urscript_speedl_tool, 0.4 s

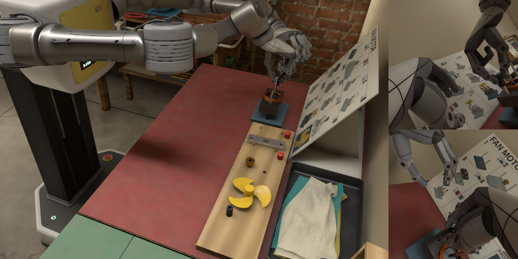R 269 561 959, 4 100 -7, 100 -3 9, 6, tips 17 39 134, 26 61 135, 7 61 135, -11 45 63. L 343 557 1054, 19 69 -70, -33 72 61, 39, tips 14 -23 134, 25 -79 136, 7 -79 135, -11 -80 132. Base. Camera 677, 0 63 78, 100 -1 0

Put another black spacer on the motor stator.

speedl(in_tool([0.002, -0.002, 0.041, 0.00, 0.00, 0.00]), a=5) # right
rq_move(255) # right
set_thumb([0.000, 0.000, 0.000]) # right
set_index([0.000, 0.000, 0.000]) # right
set_middle([0.000, 0.000, 0.000]) # right
set_ring([0.000, 0.000, 0.000]) # right
speedl(in_tool([0.000, 0.000, 0.000, 0.00, 0.00, 0.00]), a=5) # left
rq_move(158) # left
set_thumb([0.000, 0.000, 0.000]) # left
set_index([0.000, 0.000, 0.000]) # left
set_middle([0.000, 0.000, 0.000]) # left
set_ring([0.000, 0.000, 0.000]) # left
set_base([0.000, 0.000, 0.000])
